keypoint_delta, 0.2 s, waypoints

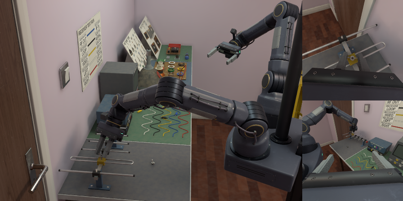R 355 600 1699, -69 28 -66, -71 -7 70, 110. L -201 825 1165, -37 77 -52, -81 1 59, 29. Base. Camera 958, 0 45 89, 100 -1 0

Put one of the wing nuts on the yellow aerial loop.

R500500500 L500506500523500484476501518
